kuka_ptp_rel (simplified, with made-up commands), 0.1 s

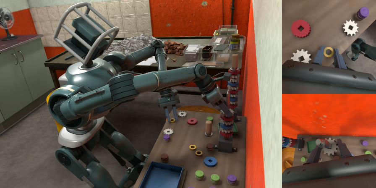R joints 116 8 -115 70 -85 55 49, 638 9 203, 56 15 -81, 25 -97 0, 50. L joints 101 68 -122 137 -115 43 22, 359 163 17, 29 -41 -86, -81 -58 0, 29. Torso joints 264. Base. Camera 675 -863 741, -38 80 -46, 92 37 -12

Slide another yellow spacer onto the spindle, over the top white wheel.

R: PTP_REL {A1 0.04, A2 -0.01, A3 -0.04, A4 0.13, A5 -0.05, A6 -0.03, A7 0.15}
R: GRIP(63.7)
L: GRIP(22.7)
